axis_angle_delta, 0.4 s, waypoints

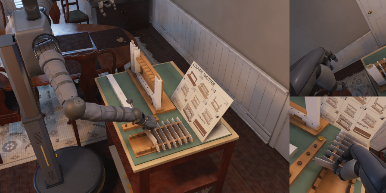R 462 -437 104, -9 29 -95, 100 5 -7, 0, tips 15 39 124, 16 55 125, 7 44 63, -10 41 57, -22 41 52. L 517 284 493, 35 2 -94, -94 -5 -35, 43, tips 15 -7 124, 15 -86 125, 6 -43 74, -10 -40 66, -22 -39 59. Base. Camera 47 -1435 1191, 30 72 -63, 92 -39 -1

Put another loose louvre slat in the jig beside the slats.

right position: 3.1 6.6 3.7; rotation: -0.74 -0.14 0.66 17.3; thumb: 0.1 1.3 -0.5; index: 0.2 -1.2 -0.4; middle: 0.0 0.0 0.0; ring: -0.1 0.1 -0.1; little: 0.0 0.0 0.0
left position: 0.1 0.0 0.0; gripper: 4.3; thumb: 0.0 0.0 0.0; index: 0.0 0.0 0.0; middle: 0.0 0.0 0.0; ring: 0.0 0.0 0.0; little: 0.0 0.0 0.0
